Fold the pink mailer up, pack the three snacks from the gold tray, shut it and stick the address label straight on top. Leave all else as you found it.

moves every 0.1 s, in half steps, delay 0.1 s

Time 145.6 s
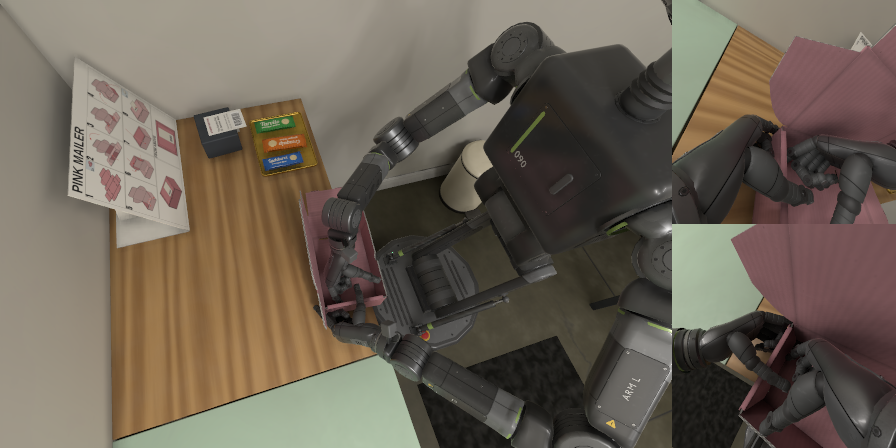C565 R520706296565567464425551459069t515488623i515599625m506544575r490540566l478539559e546676392 L508707292475540588590475536068t525509623i515394624m506457574r490460566l479461559e605656221

Lm500497510
hold
hold
hold
hold
Lt486497500
hold
hold
hold
hold
Lm500498510
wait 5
Lm500498509
hold
hold
Lt486498500
Ri509492503
hold
hold
hold
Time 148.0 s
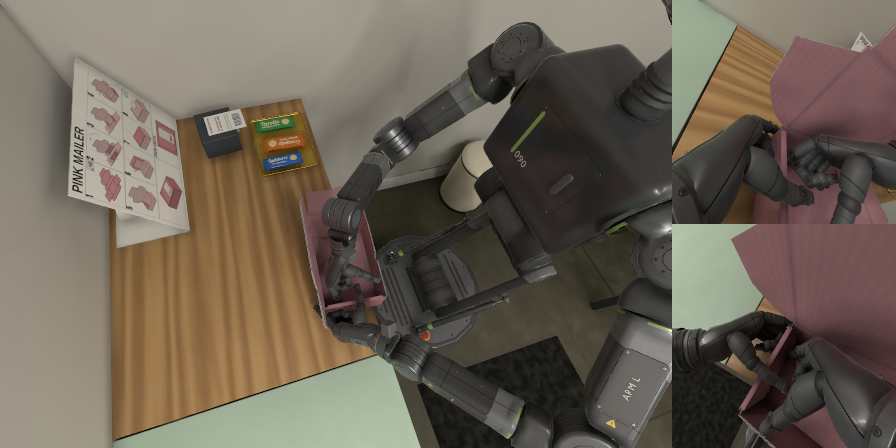C565 R520706297565567464425551459069t515488623i515599626m506544575r490540566l478539559e546676393 L508707292475540588590475536069t525509623i515394624m507457573r490460566l479461559e605656221

Ri509493502
Ri509494501
Ri509495501
hold
Ri509492503
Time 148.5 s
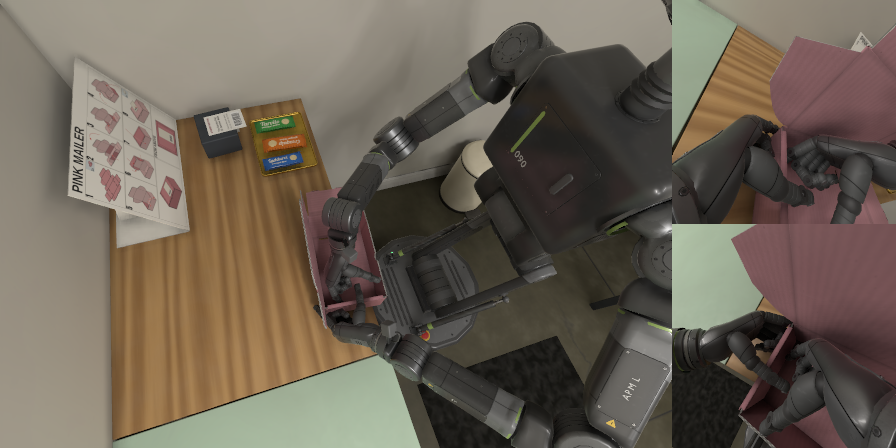C565 R520706297565567464425551459069t515488623i515599625m506544575r490540566l478539559e546676393 L508707292475540588590475536069t525509623i515394624m507457574r490460566l479461559e605656221

hold
Ri509493502 Lm499498509
Ri509495501
Ri509496501
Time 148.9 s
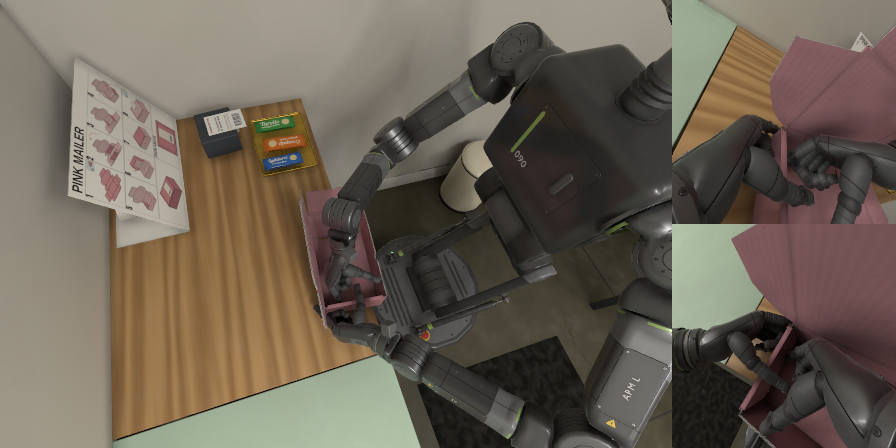C565 R520706297565567464425551459069t515488623i515599626m506544575r490540566l478539559e546676392 L508707292475540588590475536069t525509623i515394624m506457573r490460566l479461559e605656221

Ri509496501
Ri509494502
hold
Ri509493503
hold
Ri509495501
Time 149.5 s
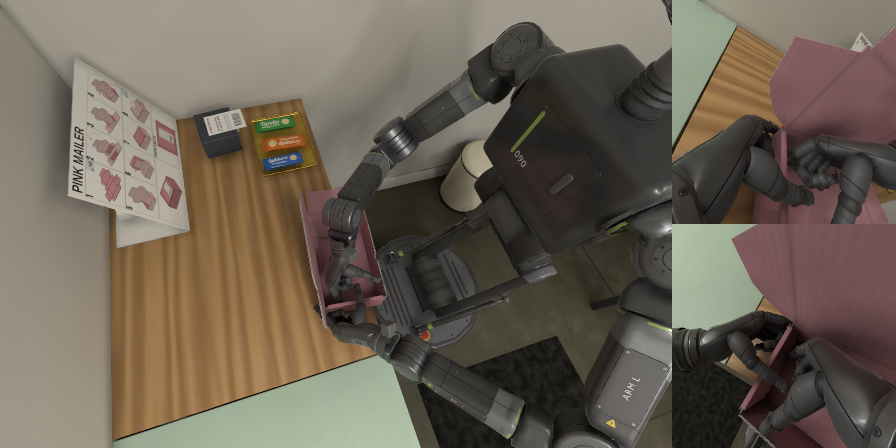C565 R520706297565567464425551459069t515488623i515599626m506544575r490540566l478539559e546676392 L508707292475540588590475536069t525509623i515394624m506457574r490460566l479461559e605656221

Ri509497501
Ri509499500
Ri510501500 Lt487497500
Ri510503500
Ri510504499
Ri510505499 Lm500497509
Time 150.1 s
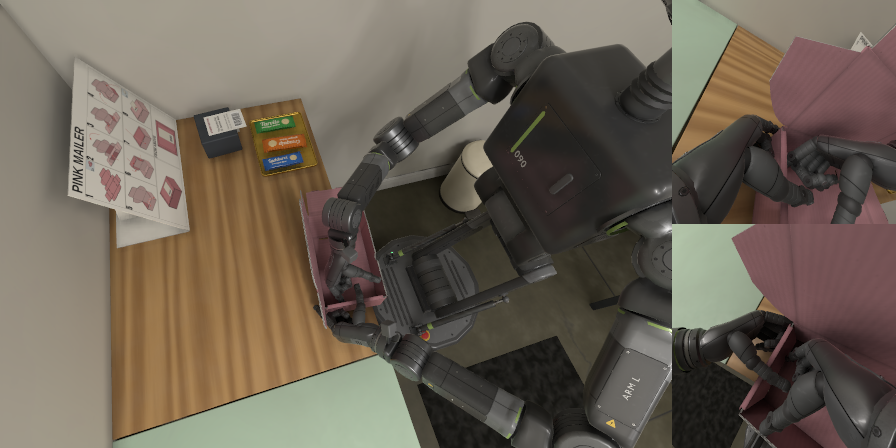C565 R521706297566566464425552459069t515488623i515599626m506544575r490540566l478539559e546676392 L508707292475540588590475536068t525508623i515394624m506457574r490460566l479461559e605656221

Ri510505499
Ri510506498 Lt487498500
Ri511507498
Ri511508498
Ri511509497
Ri511510497
Ri511510497
Ri511511496
Ri512511496
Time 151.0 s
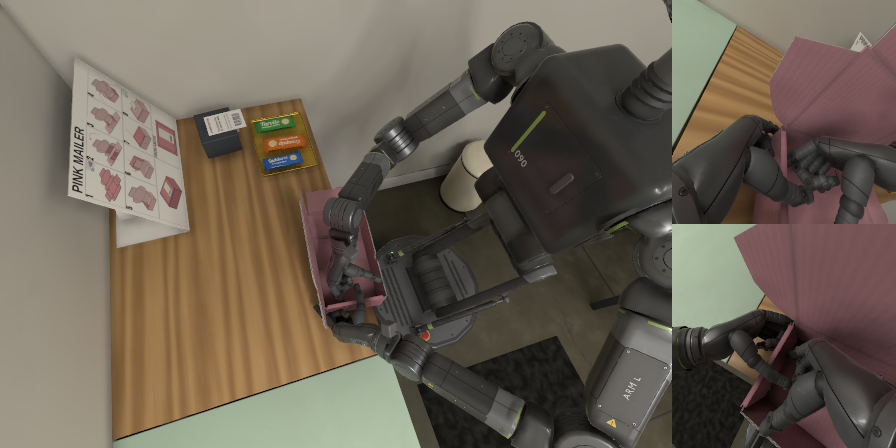C565 R521706297566566464425552458070t515488623i515602625m506544575r490540566l478539559e546676393 L509707292475540588590475536067t525508623i515394624m507457574r490460566l479461559e605656221

Ri512512496 Lm499498508
Lt486498500
Ri512513495
Ri512513495
Ri512513495
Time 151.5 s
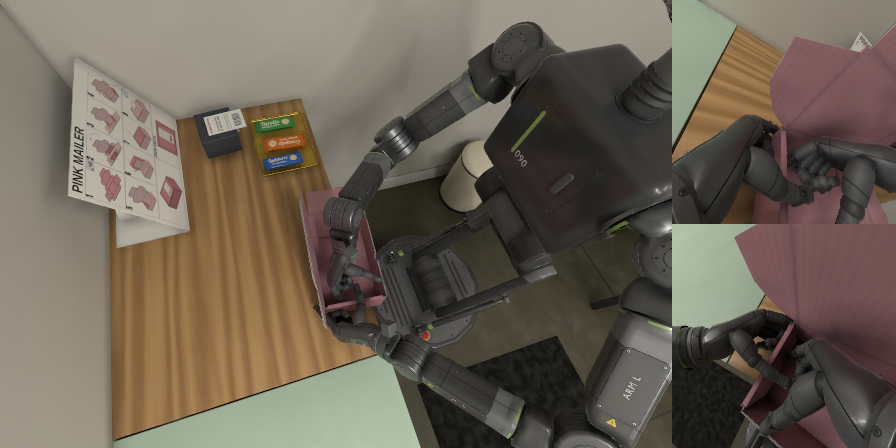C565 R521706297566566464425552458071t515488623i515603625m506544575r490540566l478539559e546676393 L509707292475540588590475536067t525508623i515394624m506457574r490460566l479461559e605655221

Ri512514495
hold
Ri512515494 Lt486498500
Ri513515494
hold
Ri513516493 Lt485498500m500499508
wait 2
Lm500499508
Ri513515493
hold
Lm500499508
hold
Lt485496500i500503501
hold
Lt484496501i500501500m500500506
Lt488498501i500503501m500500502
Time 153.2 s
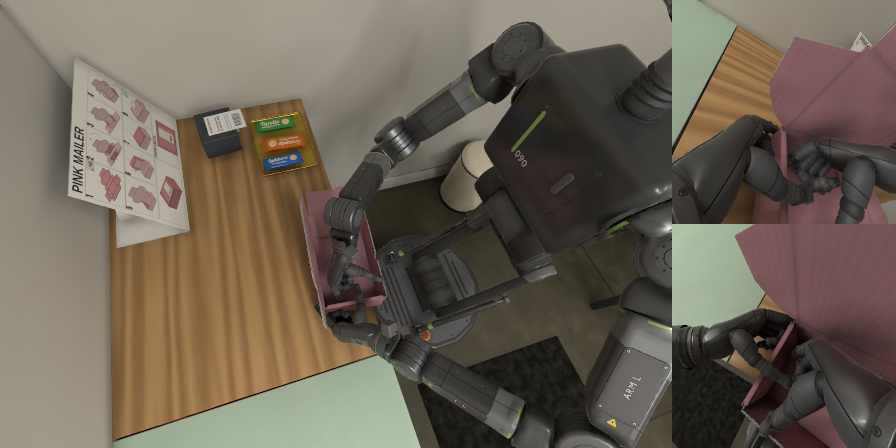C565 R522706297566566464425552459072t515488623i515605624m506544575r490540566l478539559e546676393 L509707292475540588590475536068t525510624i515397624m507457574r490460566l479461559e605656221

Ri514516493 Lt488496501i500504501
Lt490491502i500507502m500500501r500500499
Lt490481503i500514503m500501500r500499498l500499498
Lt491472503i501523503m500500498r500500497l501500497
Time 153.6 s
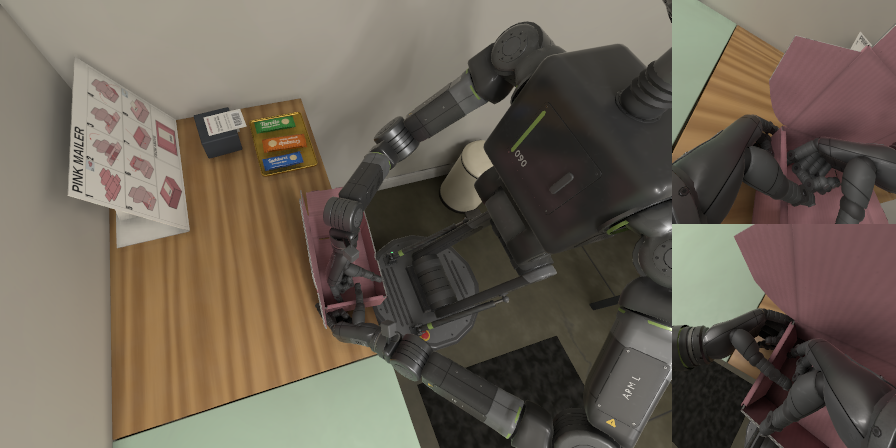C565 R522706297566566464425552459072t515488623i515606624m506544575r490540566l478539559e546676393 L508707292476540588590475536065t526509624i515402626m506456572r490460565l479461559e604655221

Lt491468502i501527502m500500497r500500497l501500497
Lt492458498i502537498m500500497r500500497l501499497
Ri513513494 Lt492459498i502536498m500500497r500500497l501499498
Lt491460496i502535495m500500497r500500497l500500498
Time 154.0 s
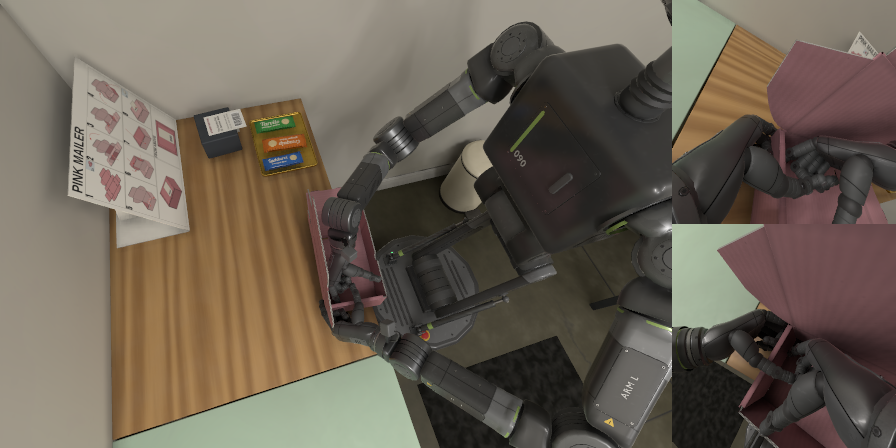C565 R520707297566566464425552459076t515488623i517611621m506545574r490540566l478539559e546676393 L508708293476540589590475536044t528494625i516417628m506455567r490460561l479460555e604655221

Ri512508496m500498500 Lt491463494i502532493m500500497r500499497l500500498
Ri511507497
Ri511506497 Lr500499497l500499498
Ri510505498m500497500
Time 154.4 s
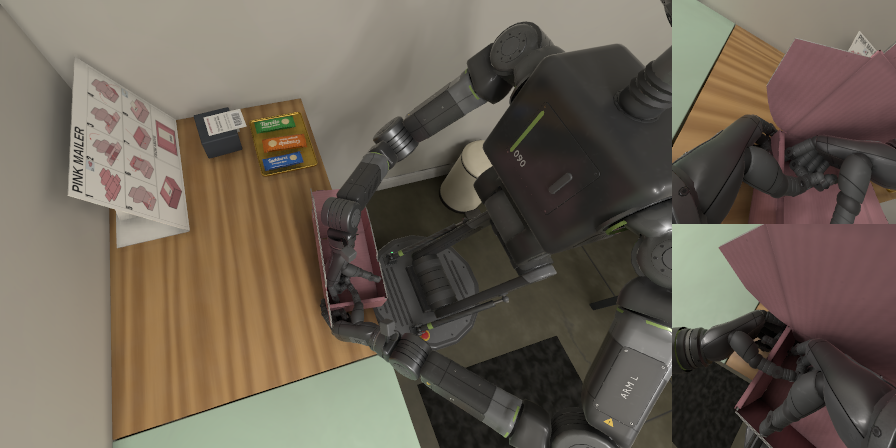C565 R520707297566566464425552459076t515488623i516612621m506546574r490540566l478539559e546676393 L508708293476540588590475536043t527493625i516418627m507454566r490459558l478460552e604656222

Ri510504498
Ri509501500m500496500 Li502530494r500499499l500499499
Ri509499501
Ri508497502m501495500 Lt491467496i502528495r500499499
R512492486494494500500i508494503 Lt491468497i502526496r500499499
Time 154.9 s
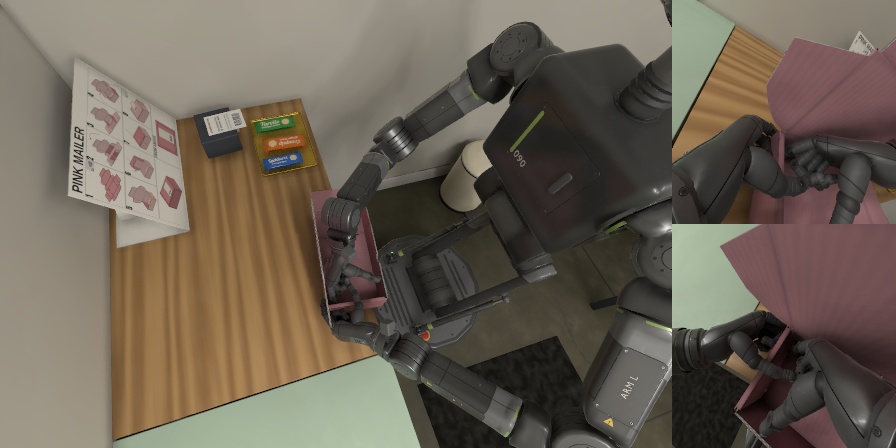C565 R520707297566566464425552459075t515488623i516611621m506545575r490540566l478539559e546676393 L508708293476540588590475536043t527493625i516418627m507454566r490458556l478458551e605656222

Ri508493503m501495499
Ri507491503
Ri507490504m500496498 Lt492464495i502530494
Ri506489504 Lt491461493i502533492
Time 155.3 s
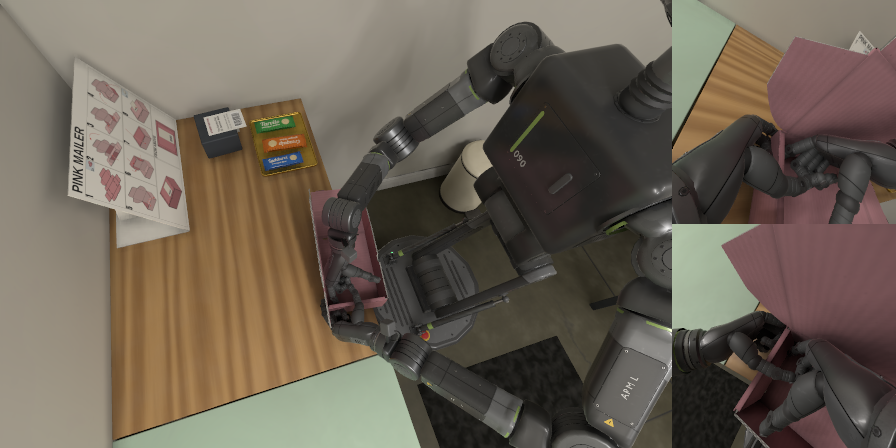C565 R520707297565567463424551459073t515488623i517607623m506543575r490540566l478539559e546676393 L508708293476540588590475536043t528494625i516418627m507454565r490457556l478458551e605656222

Ri506488504 Lt491459492i502534491
Ri506487504 Lt491461493i502533492m500501498
Ri505489503 Lt491465495i502528494
Ri505490503m500497498 Lt490474498i501520497
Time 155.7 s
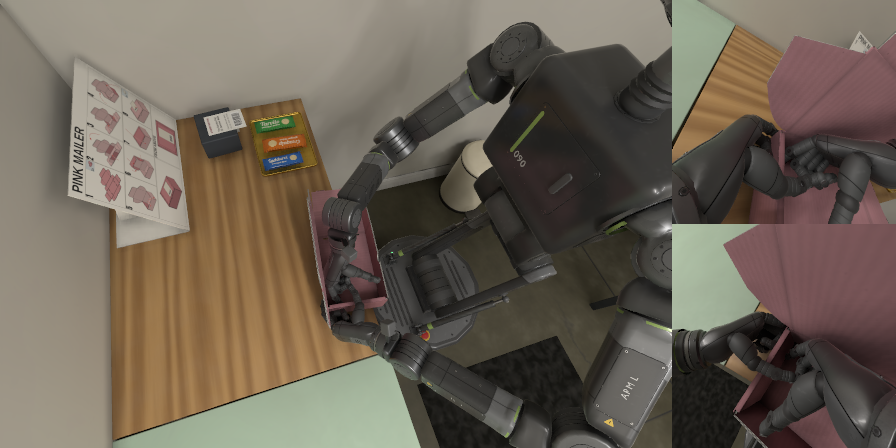C565 R520707297565566463424551459068t515488623i517598626m506543575r490540566l478539559e546676393 L508708293476540588590475536043t528494624i516418626m507454565r490457556l478458551e605656222

Ri504492502 Lt489483500i500511499
Ri504495501 Lt488486500i499508499
Ri503497500 Lt488489500i500504499
Lt488491500i500502499
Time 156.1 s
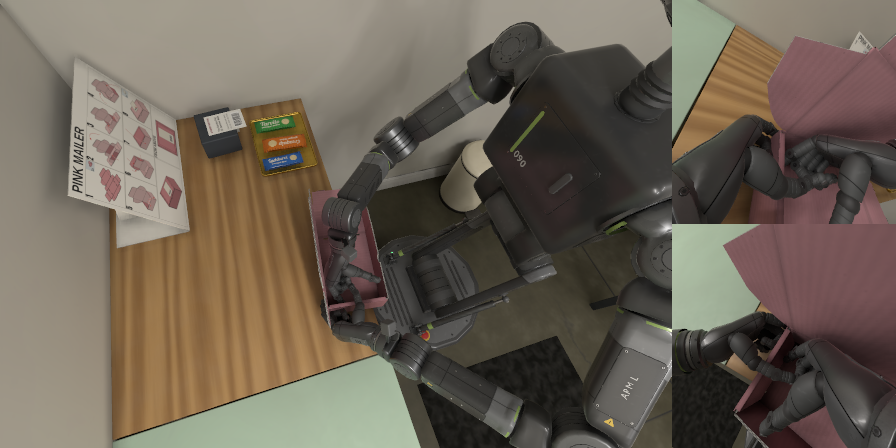C565 R520707297565566463425551458066t515488623i517595626m506542574r490540566l478539559e546676393 L508708293476540588590475536046t528497624i516417626m507454565r490457556l478458551e605656222

Ri503500500m500499499 Lt487491501i499501500
Rm500499499 Lt487489501i499503500r500500501
Ri503500501 Lt487490501i499502500m500501501r500501502l501501502
Rm500500499 Li500501500m500502502r500501503l501501503
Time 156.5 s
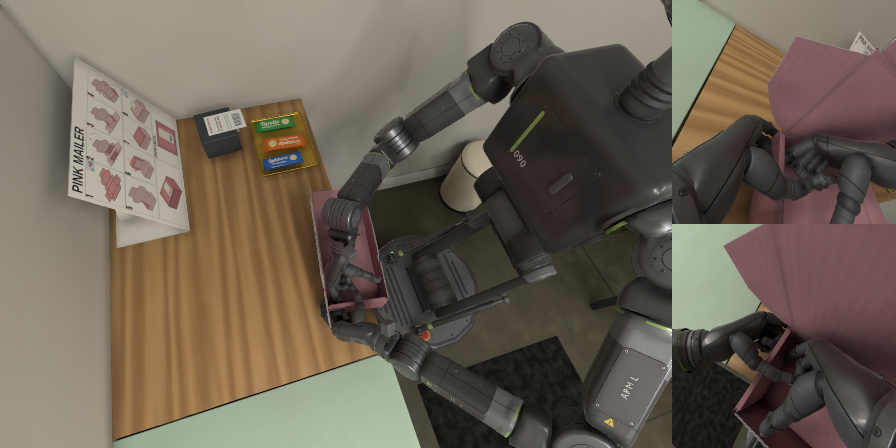C565 R521707297566566463425551458066t515488623i517595626m506542574r490540566l478539559e546676393 L508708293476540589590475536047t528498624i515416626m507455565r490458557l478459552e605656222

Ri502499500 Lt487491501m499502503r500501503
Ri502500500m500500499 Ll500501502
Lt488490500i500503499m499500503r500500502
R508492490i503501500m501500500 Lt488485500i500507499m500500501r499500500
Ri503502500 Lt488485500i500508500m500499499r500499498l500499498
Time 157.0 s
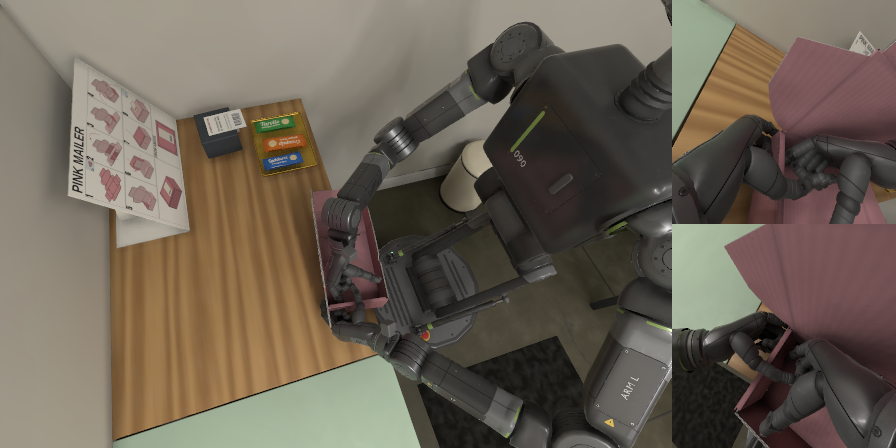C565 R521707296566565463426551457067t515488623i516595626m506543573r490540566l478539559e546676393 L509708293476539589590475536045t528496624i516416625m506456566r490459560l478460555e605656221

Rm500500501 Lt488488500i500505500m500499498l501499498
Ri503502500m500500501 Lt487491501i499503500m500500499
Ri503503499 Lt487492501i499501500m500501501
L504518514500502504500t488493501m500501502r500501501l500500501
Ri502503499m500499501 Li499500500m500501503r500501502l500501502
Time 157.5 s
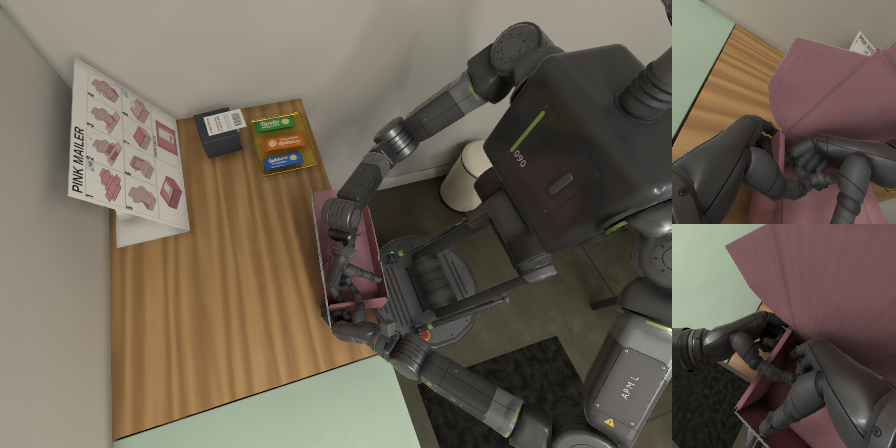C565 R521707297566565463426551457068t515488623i516596626m506544574r490540566l478539559e546676393 L509708293476539589590475535046t528496624i515415626m507456566r490458559l479459553e604655221

Lt488493501m500501504r500501503l500501503
Lt488494501r500501503l500501503
Ri503501500 Li501500500m499500505
Lt488493501r500500502l500500502
Ri503500501m500500501 Lt488491500i500503500l500500501
Lt488488500i500506500m500500503r499500499l500499499
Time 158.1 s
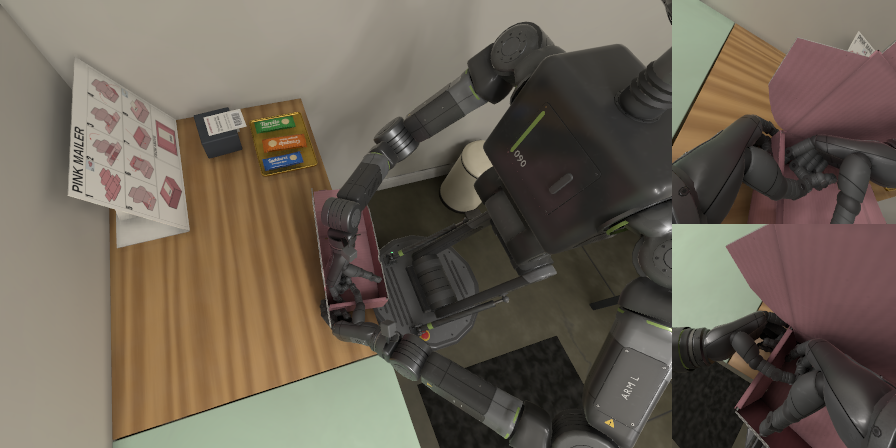C565 R521706297566565464426552457068t515488623i515597625m506543574r490540566l478539559e546676393 L509708293476539589590475535046t527497624i516415626m506457567r490459563l478461557e604655221

Ri503499501 Lt488488500i500506500m500500501r499500497l501499498
Rm500499501 Lt488490501i500504500m500499500l501499498
Lt488491501i500503500r500499498l500500498
Ri503500500 Lt488492501i500501500m500500501l500500499
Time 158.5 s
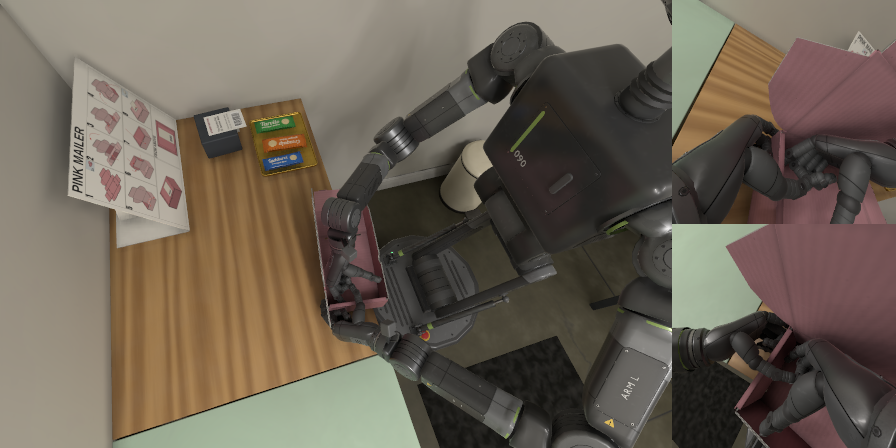C565 R521706297566565463426551457067t515488623i515596626m506543574r490540566l478539559e546676393 L509708293476539589590475535046t527496624i515415626m506456566r490459560l478460554e604655221

Ri503501500 Lt488493501m500501502r500500501
Li500501500m500501503l501500501
Lt488493501i500500499m500501504r500501502l501501502
Lr500500502
Lt488494500m500500505r500500502l500500502
hold
Ri503501500m500500501 Li500500501r500500501l500500501
Lm500500506
Lt488496501i500499501r500500501
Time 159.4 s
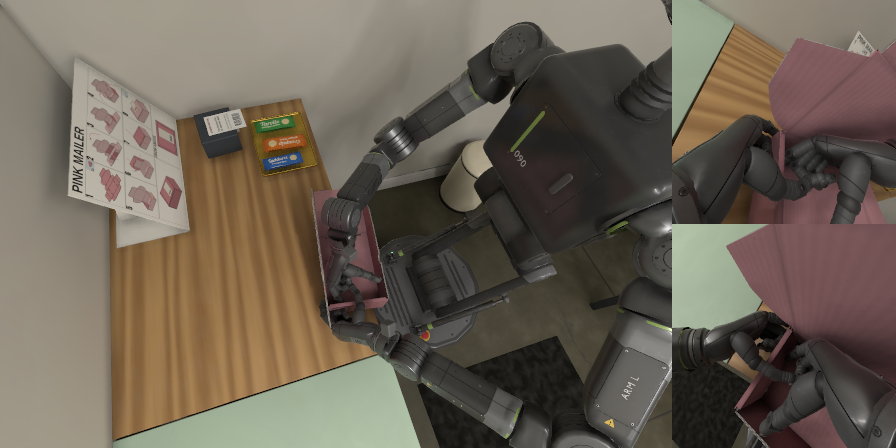C565 R521706297566565464426552457067t515488623i515596626m506543574r490540566l478539559e546676393 L509708293476539589590475535046t527497624i515414626m506457567r490459564l478461558e604655221

Ll501500501
hold
Lt490497501i500499500m500500504r500500502l500500502
Lt488496501m500500505
Lt486496500m500499506r500501501
Lt485495500m500499507
Lt483494500m500499508
Lt481494500
Lt480493500m500499509
Lt480493500m499498510
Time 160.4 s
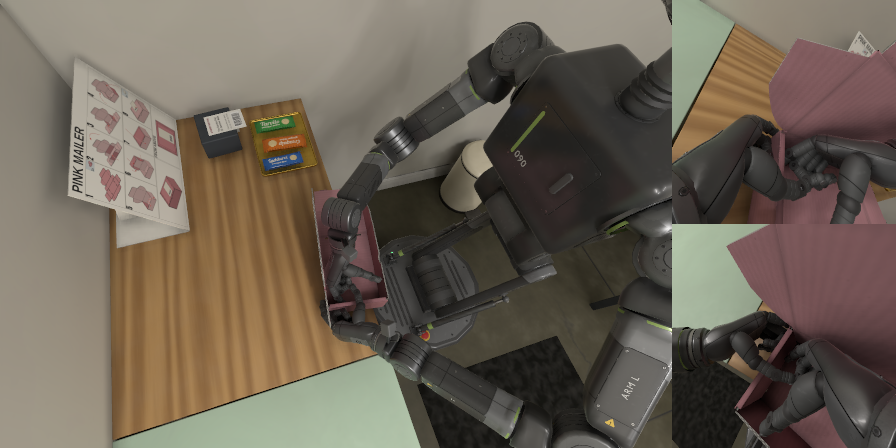C565 R521706297566565464426551457068t515488623i515596626m506543575r490540566l478539559e546676393 L509707293476539589590475535047t526497624i515413626m507457568r490460566l478461560e604655221

Lt478492499m499498511
Ri504500500m500500499 Lt476492499m500498512
Lt475492498m500497513
Lt473491498m500497514
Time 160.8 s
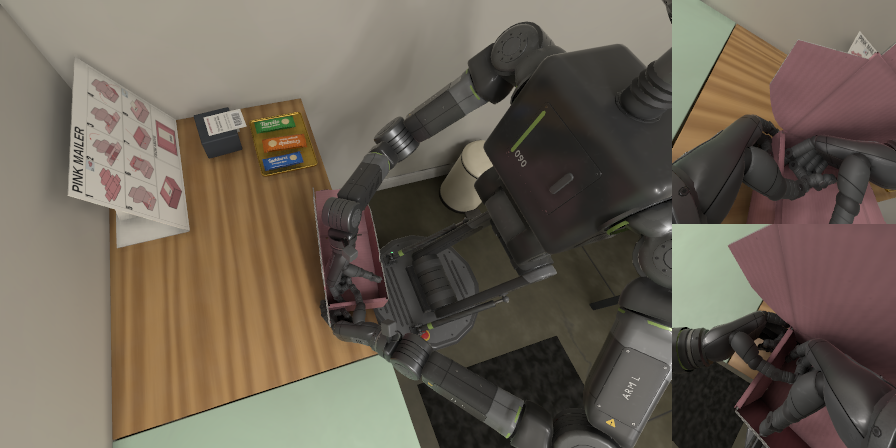C565 R521706297566566463425551458068t515488623i515597625m506544575r490540566l478539559e546676393 L509707293476540589590474536045t524496624i515413626m506458569r490460566l478461560e605655221

Ri504499501 Lt472491497m500496515
Lt473490497m499495515
Ri505498501
Ri506497501m500499499 Lt475490496
